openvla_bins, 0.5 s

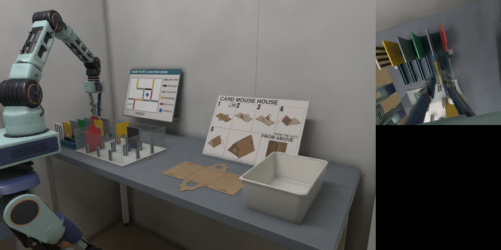R -521 -69 1529, 2 97 23, 61 -19 77, 19. Base. Camera 427, -2 -97 -23

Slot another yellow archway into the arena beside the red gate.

129 163 136 128 128 128 35 128 128 128
